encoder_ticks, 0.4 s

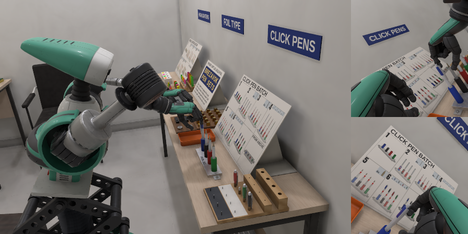R joints 144 15 -115 123 55 -82 118, 510 28 940, 43 -3 -90, 90 -5 43, 16, tips 15 25 124, 15 69 126, 6 44 74, -10 40 66, -22 39 59. L joints 101 96 -93 130 152 -13 -63, 503 195 939, 44 -52 -74, -56 48 -67, 8, tips 15 -35 125, 21 -58 125, 4 -59 126, -12 -59 122, -28 -61 110. Torso joints 141. Base. Camera 301 -1034 1446, 11 91 -40, 98 -16 -8
3691,2220,741,3450,2673,1120,3388,16,15,25,124,15,69,126,6,44,74,-10,40,66,-22,39,59,3201,3145,993,3529,3774,1903,1333,8,15,-35,125,21,-58,125,4,-59,126,-12,-59,122,-28,-61,110,141,0,0,2048

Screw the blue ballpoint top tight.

3680,2189,752,3423,2681,1113,3389,16,15,25,124,15,68,125,6,44,74,-10,40,65,-21,39,60,3201,3144,992,3528,3774,1903,1332,8,15,-35,125,21,-58,126,4,-59,126,-12,-59,122,-28,-61,110,141,0,0,2048
